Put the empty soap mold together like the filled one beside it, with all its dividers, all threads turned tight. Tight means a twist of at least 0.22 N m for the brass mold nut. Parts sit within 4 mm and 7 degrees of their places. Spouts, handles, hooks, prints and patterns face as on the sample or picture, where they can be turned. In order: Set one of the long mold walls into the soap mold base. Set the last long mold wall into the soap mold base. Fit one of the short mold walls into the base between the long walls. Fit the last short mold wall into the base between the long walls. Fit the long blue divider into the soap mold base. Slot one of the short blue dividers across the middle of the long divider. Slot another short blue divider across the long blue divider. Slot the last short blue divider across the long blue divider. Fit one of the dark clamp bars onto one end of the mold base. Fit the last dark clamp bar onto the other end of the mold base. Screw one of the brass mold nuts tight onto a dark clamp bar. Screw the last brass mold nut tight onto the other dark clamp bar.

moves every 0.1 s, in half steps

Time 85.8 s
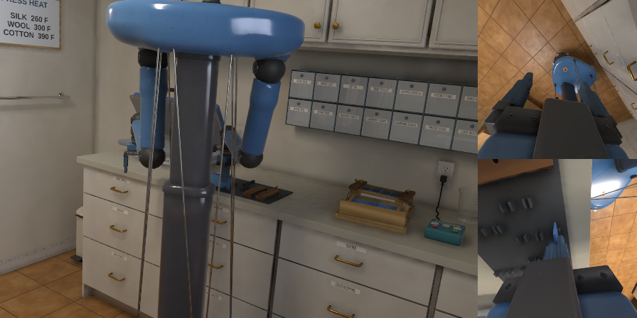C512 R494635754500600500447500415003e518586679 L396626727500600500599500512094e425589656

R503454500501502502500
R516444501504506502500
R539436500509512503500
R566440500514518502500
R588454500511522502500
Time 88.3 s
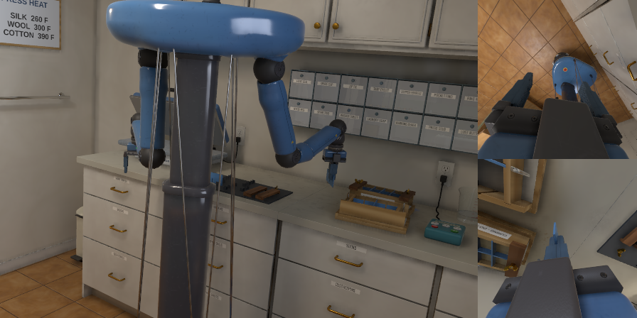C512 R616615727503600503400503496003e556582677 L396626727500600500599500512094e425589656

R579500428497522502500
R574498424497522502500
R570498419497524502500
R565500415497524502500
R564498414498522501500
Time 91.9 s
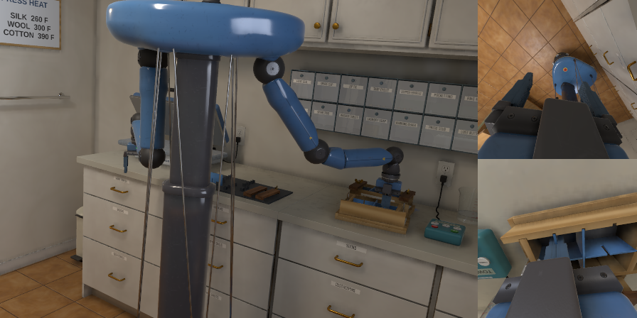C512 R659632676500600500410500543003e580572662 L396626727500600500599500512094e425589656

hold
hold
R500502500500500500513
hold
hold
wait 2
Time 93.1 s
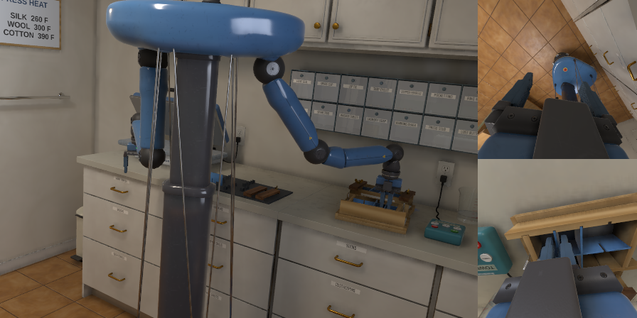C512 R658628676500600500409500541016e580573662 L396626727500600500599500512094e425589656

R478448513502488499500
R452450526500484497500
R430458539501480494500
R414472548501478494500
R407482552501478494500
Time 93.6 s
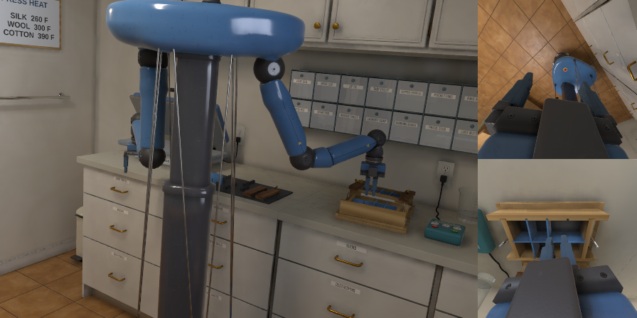C512 R642617685505600501403504525016e567580664 L396626727500600500599500512094e425589656

R406492554503478493500
R406498554503478493500
R406500554502478496500
R404502555503478498500
R403502553503478498500
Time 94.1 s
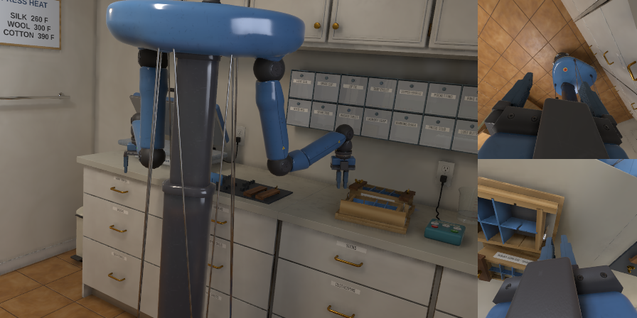C512 R618616699509599505401509506016e546588663 L397626727500600500599500512094e425589656

R403500553502478499500
R404500555503478500500
R404502555503478500500
R404502555501478502500
R404500555501478502500
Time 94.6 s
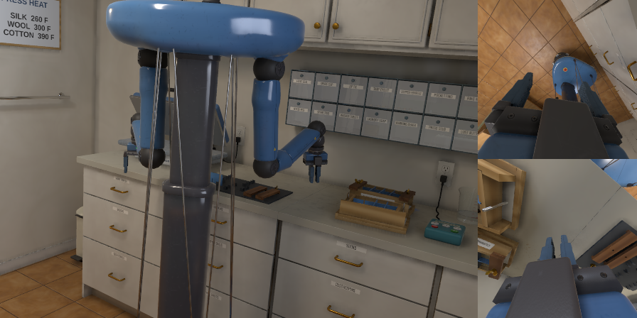C512 R589616715509599508402510483016e533590659 L396626727500600500599500512094e425589656

R405500552502478503500
R403502553502478503500
R404502555502478503500
R404500555502478503500
R404500555502478503500
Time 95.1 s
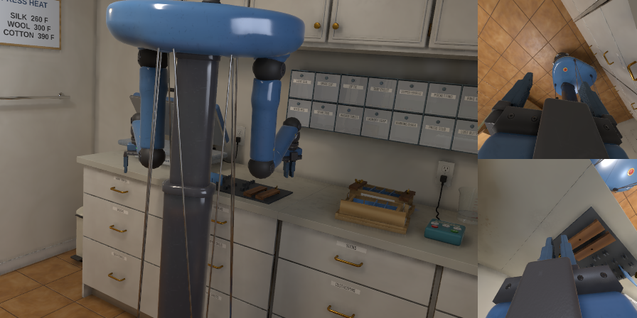C512 R562616729506599511407509463016e529590657 L396626727500600500599500512094e425589656

R402502556500478503500
R402502556500478503500
R402500556502478503500
R403500553502478503500
R403502553500478503500
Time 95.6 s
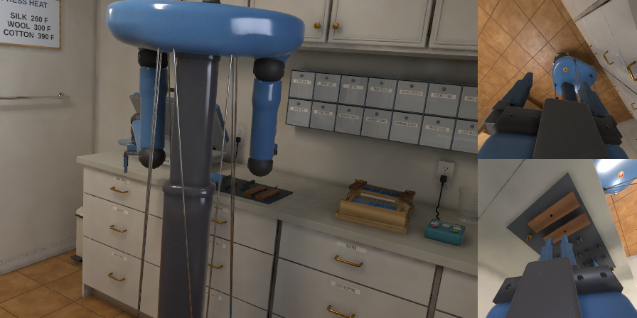C512 R536616744502599511417508445016e528590663 L396626727500600500599500512094e425589656

R403504553497478502500
R402504556497478502500
R402506556497478502500
R403508553497478502500
R403510553496478501500
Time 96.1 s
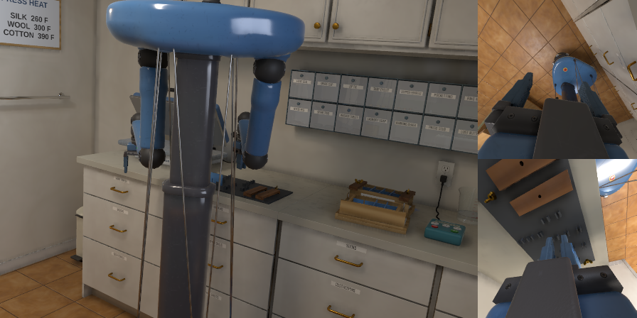C512 R509618758499600507430505428016e523587678 L396626727500600500599500512094e425589656

R405512552493478500500
R408516550492480499500
R414522545492480499500
R430528536494482499500
R449530528497486500500
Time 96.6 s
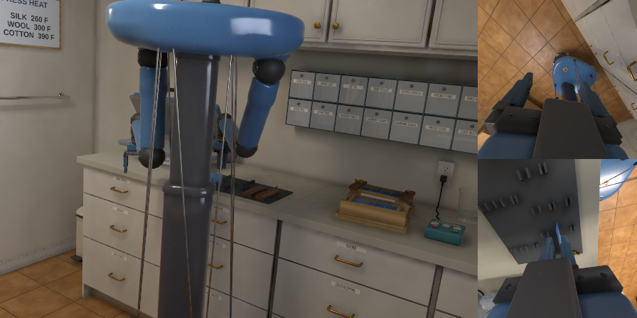C512 R487624770500600500445500417016e513579694 L396626727500600500599500512094e425589656

R471526518
R487520506501496502500
R497512502
R500504500
R500500500500500500500
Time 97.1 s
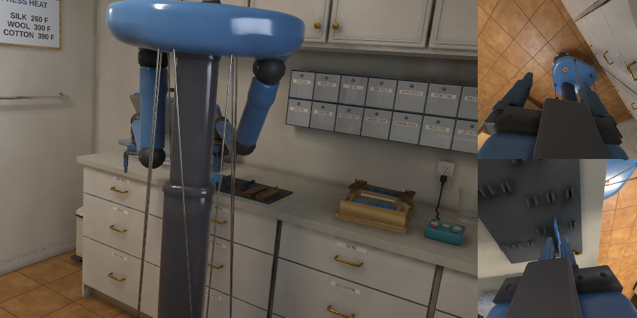C512 R484628771500600500447500415016e511578697 L397626727500600500599500512094e425589656

hold
hold
R500510500
R500524500
R502532499
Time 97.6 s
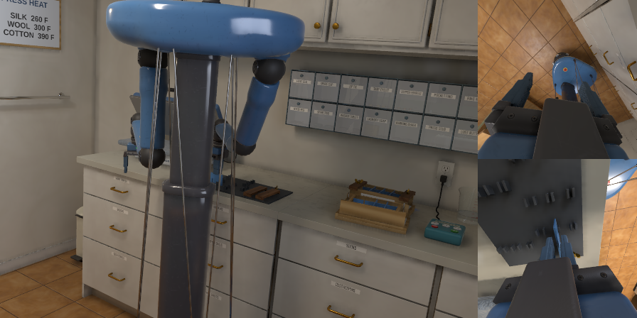C512 R484632772500600500447500415016e511578696 L396626727500600500599500512094e425589656

R500532500
R500526500
R500516500
R500508500
hold
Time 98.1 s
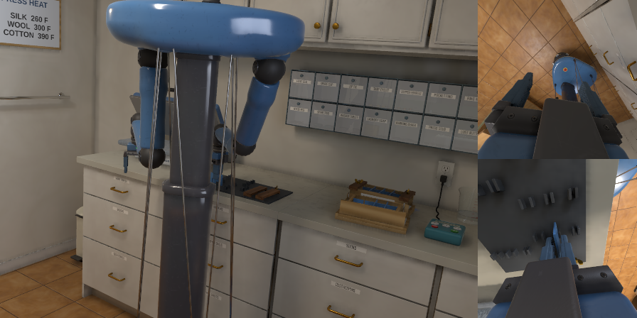C512 R484637772500600500447500415016e511578696 L396626727500600500599500512094e425589656

hold
R500498500500500500484
hold
hold
hold
R500498500
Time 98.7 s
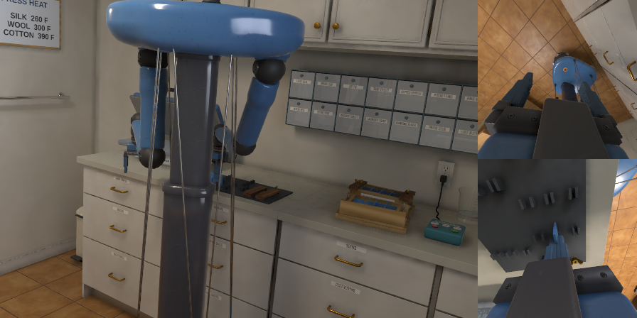C512 R484637772500600500447500415003e511578696 L396626727500600500599500512094e425589656

R500486500
R500472500
R502458499
R505446497500498500500
R515430494506490501500
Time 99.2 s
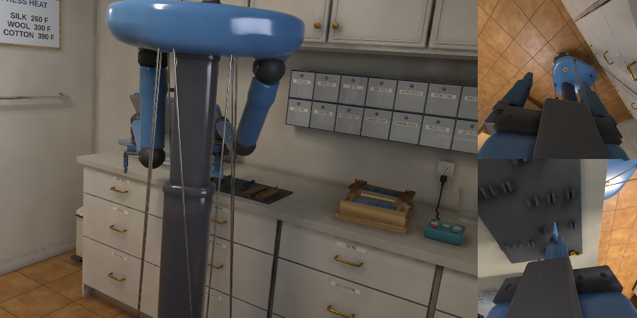C512 R485626771500600501449501414003e511578696 L396626727500600500599500512094e425589656

R531420488512482504500
R551428479517478503500
R570444471518476502500
R587462464516474499500
R595476458511472495500
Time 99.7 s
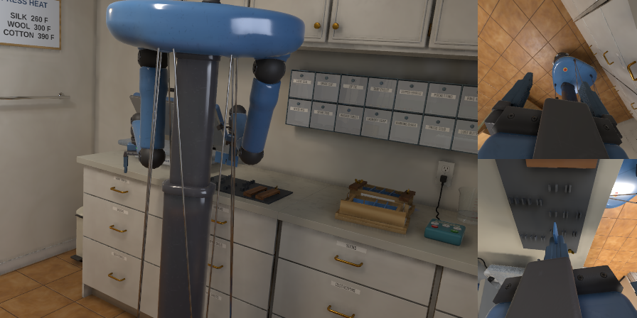C512 R503610764496599516469514406003e519584685 L396626727500600500599500512094e425589656

R600488455507472493500
R601496456505472489500
R603500455504472488500
R603502455502472489500
R603502455501472487500
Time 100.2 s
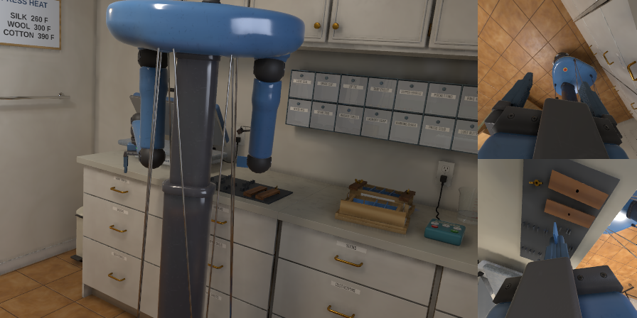C512 R528609753500598520494520402003e527588671 L396626727500600500599500512094e425589656

R604500454500472486500
R603500452498472487500
R603502452496474488500
R603502455495474486500
R603502455495472486500
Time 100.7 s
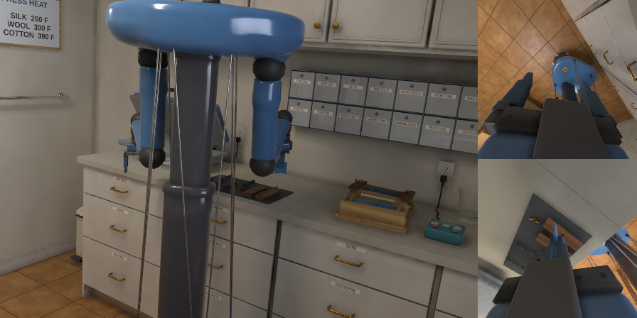C512 R556609740506598519521517404003e530590663 L396626727500600500599500512094e425589656

R603500452495472486500
R605500451494474487500
R605500451494474487500
R604502454492472489500
R604502454492472489500
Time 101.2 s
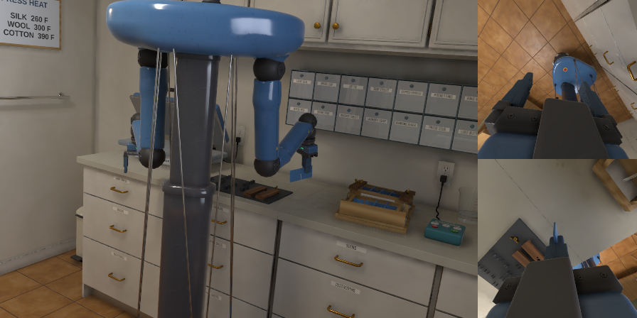C512 R584609727511598516547509412003e534589662 L396626727500600500599500512094e425589656

R603500452490472490500
R603500452489472491500
R603500452490474492500
R603500452491474494500
R603500452489472495500
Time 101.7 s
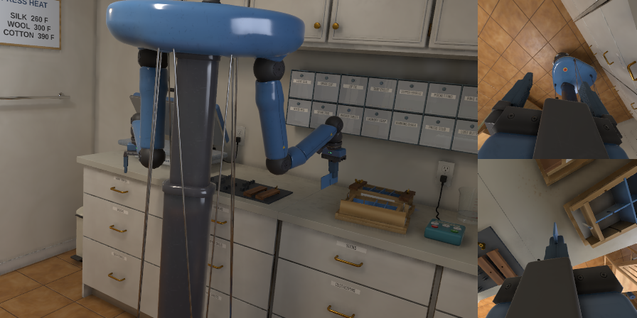C512 R615609713514598511571498429003e545587666 L396626727500600500599500512094e425589656

R603500452488472496500
R602502453488472501500
R596504455489474505500
R587508457489476508500
R570518464491478511500
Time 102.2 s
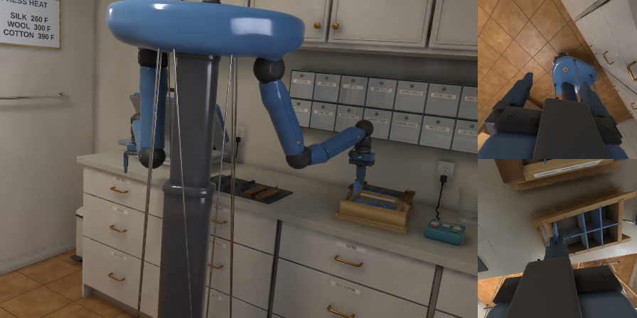C512 R640610700508600504586495449003e564581669 L397626727500600500599500512094e425589656

R549526473492482513500
R527526486492488510500
R508522494496494508500
R500512500
hold
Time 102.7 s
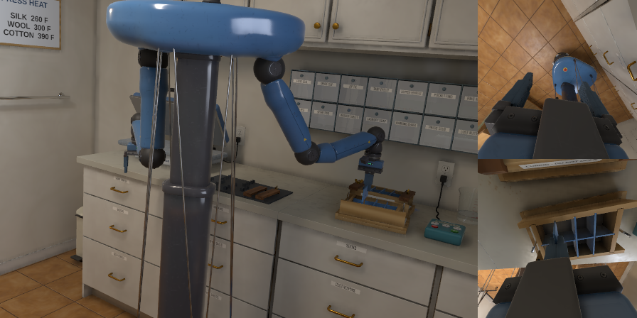C512 R645616698500600500590500456003e572576670 L397626727500600500599500512094e425589656

hold
hold
R500506500
R500510500500498500500
R500512500
R500510500
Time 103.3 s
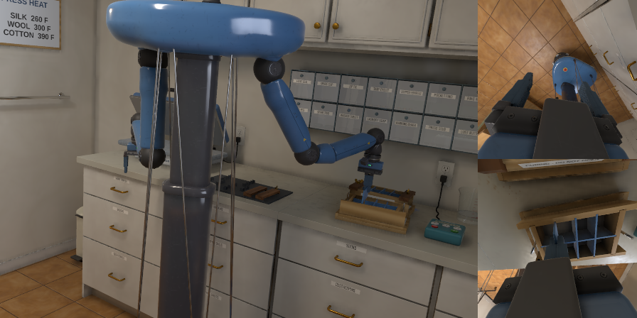C512 R645618698500600500590500457003e572576670 L397626727500600500599500512094e425589656

R499510498
R499508498
R500504500
hold
hold
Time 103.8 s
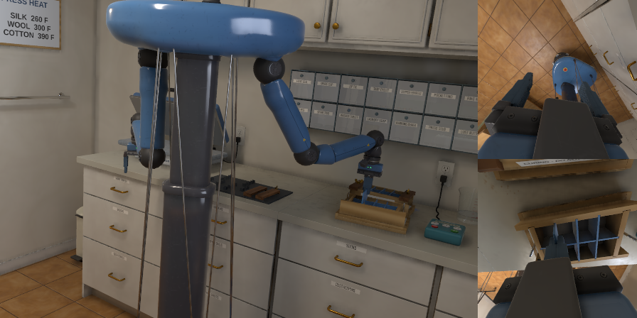C512 R645620698500600500590500457003e572577670 L397626727500600500599500512094e425589656

hold
R500514500
R500530500
R499536498
R500536500
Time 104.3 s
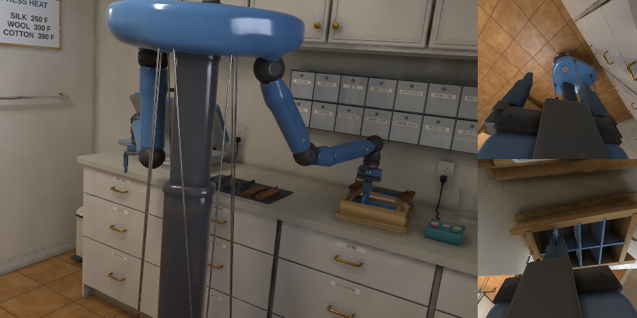C512 R645626698500600500590500457003e571577670 L396626727500600500599500512094e425589656

R500532500
R499526498
R499520498
R500512500
hold
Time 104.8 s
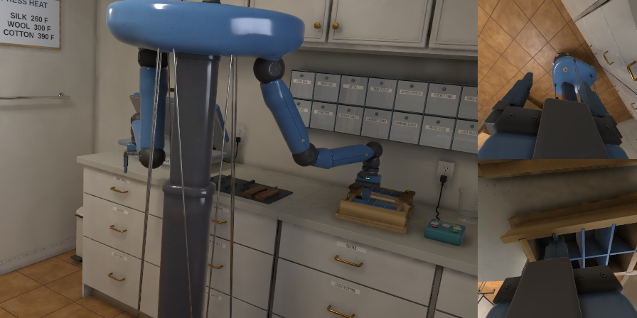C512 R645632698500600500590500457003e570577669 L396626727500600500599500512094e425589656

R500502500
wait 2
R500502500500500500540
R500502500500500500540
R500502500500500500540
R500502500500500500540
R500500500500500500529
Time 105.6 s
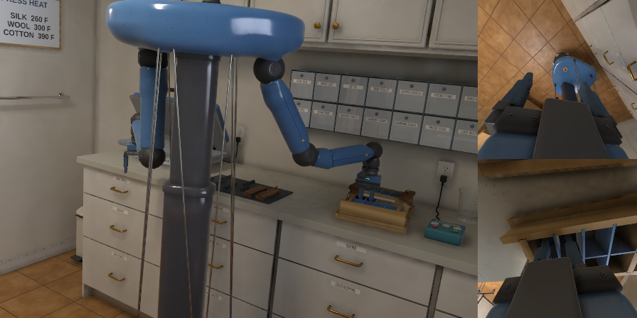C512 R645632698500600500590500457039e570577669 L397626727500600500599500512094e425589656

hold
hold
hold
R500492500
R500480500
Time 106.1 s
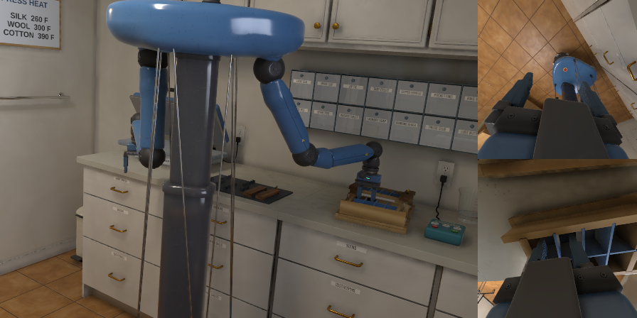C512 R645631698500600500590500457046e570577669 L396626727500600500599500512094e425589656

R494464502500502500500
R487450506
R467448516
R439456528502502499500
R416472537502502496500
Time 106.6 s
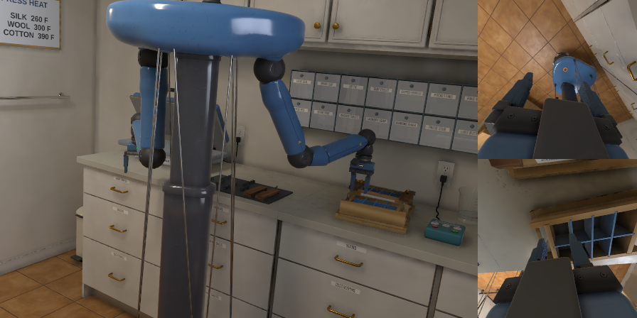C512 R635619702501600501590499455046e566580670 L397626727500600500599500512094e425589656

R405488542502502496500
R400496545504504495500
R399500548505502497500
R401502547503502498500
R400502545504502499500
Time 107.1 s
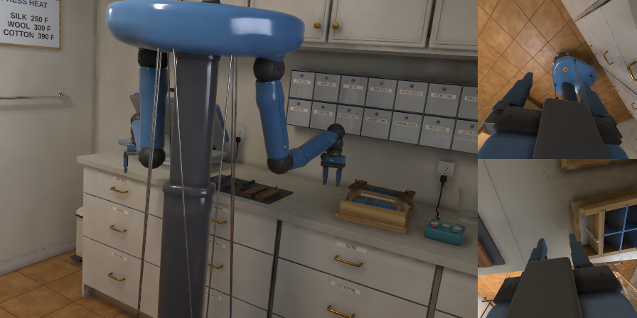C512 R611618714506600503589497454046e547587667 L396626727500600500599500512094e425589656

R400502545504502499500
R400502545504502502500
R400502545502502503500
R398504547502502503500
R398506547502502503500
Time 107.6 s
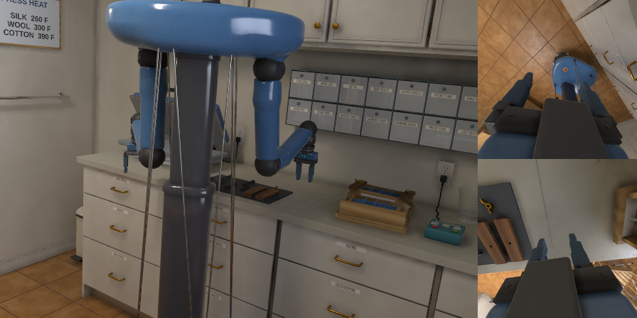C512 R580618727505600506587498452046e535589663 L396626727500600500599500512094e425589656

R400506545502504503500
R400510545501504504500
R398514547499502506500
R400516545499502506500
R402520544496502505500
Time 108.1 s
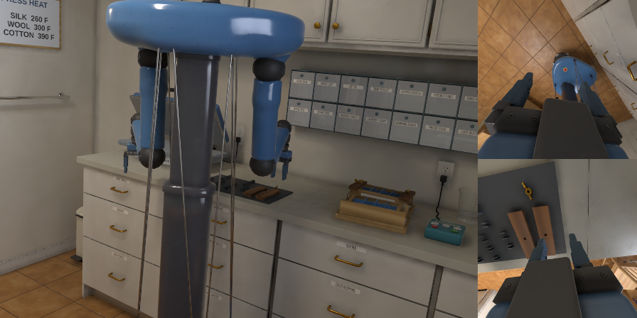C512 R552622739502600505586501449046e530590664 L396626727500600500599500512094e425589656

R403528543493502505500
R408538540493502505500
R425544533495502503500
R448550524
R470544516
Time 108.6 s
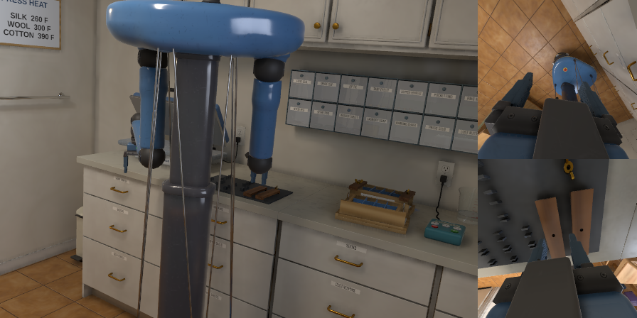C512 R532633748501600500585500448046e528589669 L396626727500600500599500512094e425589656

R486532508
R494520502
R499508498500502500500
R500502500
hold
hold
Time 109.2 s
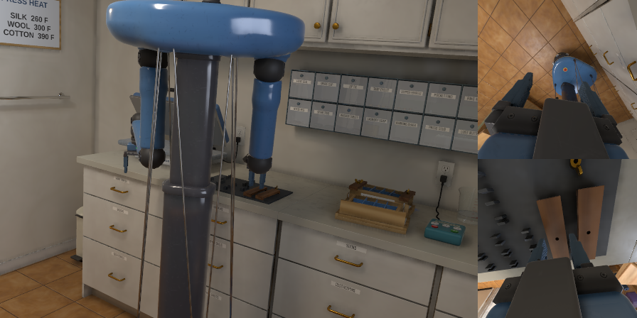C512 R531637749500600500585500447046e527589669 L396626727500600500599500512094e425589656

R500510500
R498520501
R499522498
R500518500
R500510500
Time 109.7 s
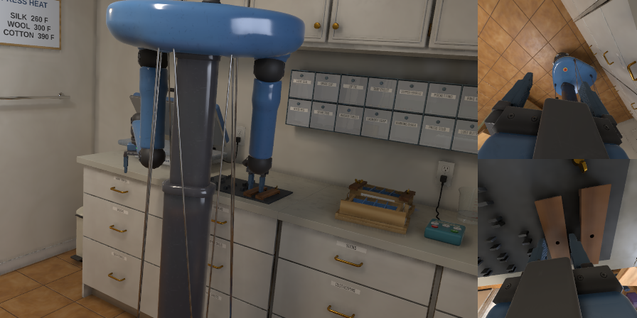C512 R531641748500600500585500447046e527589669 L396626727500600500599500512094e425589656

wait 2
R500500500500500500460
R500500500500500500460
R500500500500500500460
hold
R500498500500500500490
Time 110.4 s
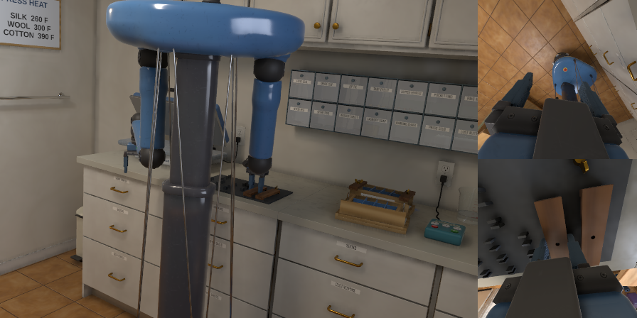C512 R531642749500600500585500447039e527589669 L396626727500600500599500512094e425589656

R500498500500500500490
R500498500500500500490
R502488499
R503474498
R508462497
R514454492503498500500
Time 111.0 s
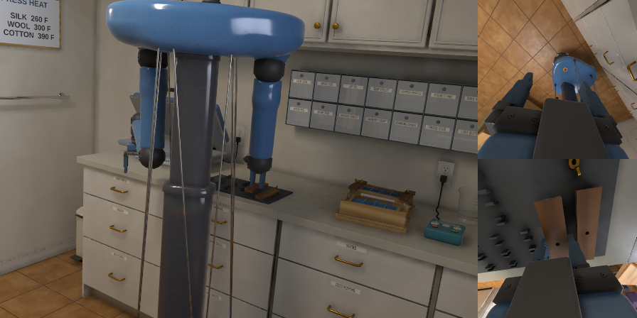C512 R532635748500600501585500447039e528589669 L396626727500600500599500512094e425589656

R531446485504498499500
R547442477506498498500
R566446469509498499500
R580452461509498496500
R585462458508498494500
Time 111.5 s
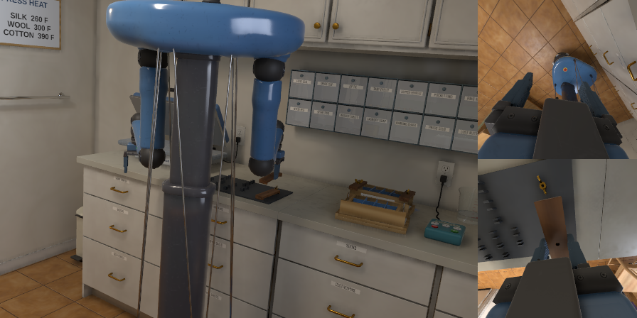C512 R549621740502600509586503449039e529590663 L396626727500600500599500512094e425589656

R590470457505500494500
R593476455503500493500
R593482455500498493500
R594488454498498494500
R594490454498498494500
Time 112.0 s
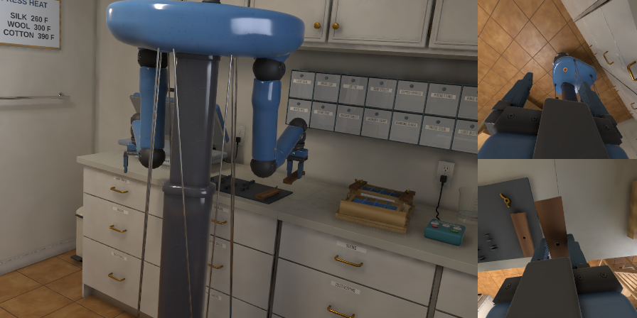C512 R574616728506599511587500450039e531590660 L396626727500600500599500512094e425589656

R596492453
R596494453497500495500
R596498453497498495500
R596498452497498495500
R596500453495500496500
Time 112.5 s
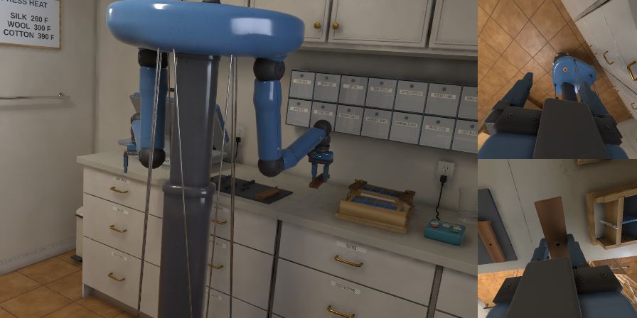C512 R598614716509599509587497452039e538589662 L396626727500600500599500512094e425589656

R596500452493498497500
R594500454494498499500
R593500452496500501500
R595500451496498501500
R595500451495498503500
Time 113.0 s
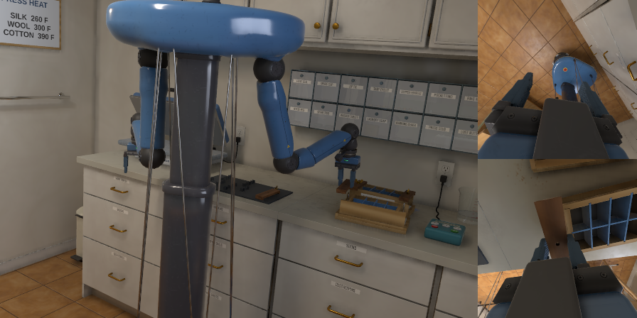C512 R624615702508600505588495453039e552586666 L396626727500600500599500512094e425589656

R593500452495498506500
R592500453495498506500
R592498453495498506500
R592498453495498506500
R593498452498498504500
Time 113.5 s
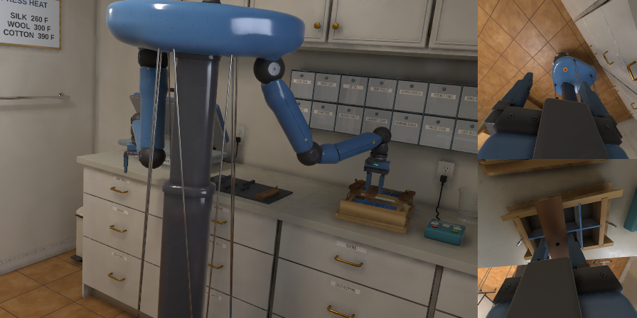C512 R652615688501600500590500455039e574576667 L397626727500600500599500512094e425589656

R592500453500498503500
R587502454
R582502457
R571504465
R555506474
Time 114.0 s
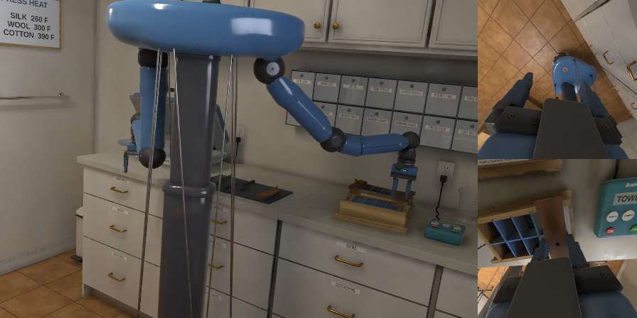C512 R674616676499600500590501456039e594560664 L397626727500600500599500512094e425589656

R534508486499498498500
R517510493
hold
hold
hold
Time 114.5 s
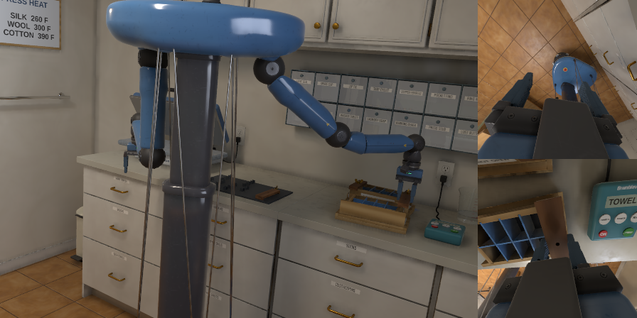C512 R677617675500600500590500457039e598555663 L396626727500600500599500512094e425589656

R500500500
hold
R500500500
R500504500
R500510500
R500512500
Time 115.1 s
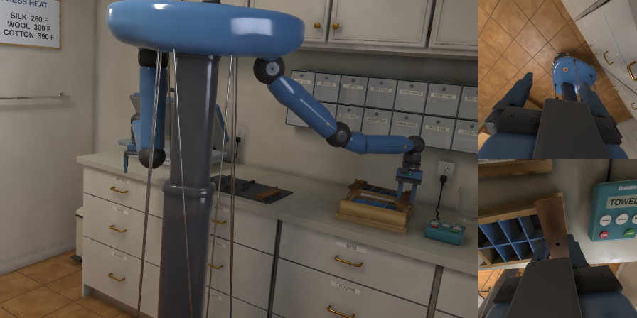C512 R677619675500600500590500457039e598555663 L397626727500600500599500512094e425589656

R499512498
R500514500
R500516500
R498516501
R500514500
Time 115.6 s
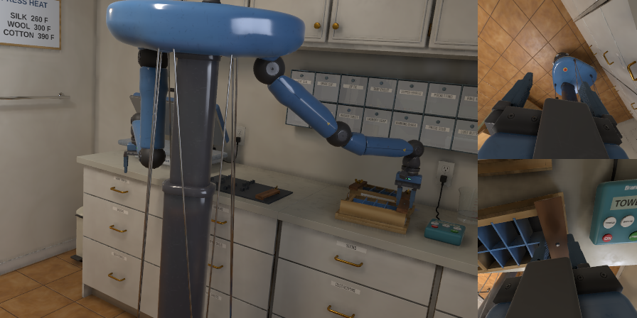C512 R677624675500600500590500457039e599554663 L397626727500600500599500512094e425589656

R500512500
R500508500
hold
R499502498
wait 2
R500502500500500500510
R500502500500500500507
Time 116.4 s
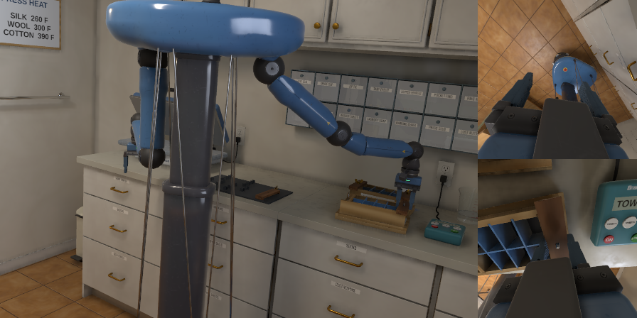C512 R677625675500600500590500457039e599554663 L396626727500600500599500512094e425589656

hold
hold
hold
hold
R499492498
